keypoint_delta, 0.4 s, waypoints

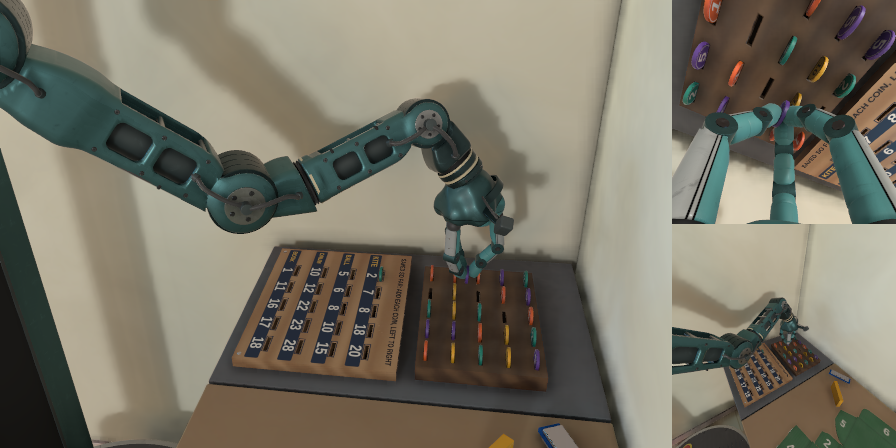R 176 551 833, 1 100 0, -98 1 17, 1, tips 0 -12 153, 6 4 152, -6 4 152. Base. Camera 628, -2 49 87, 100 4 0

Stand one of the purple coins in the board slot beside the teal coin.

R411498518507500497498500499t500517491i484490489m516490488 B500500500
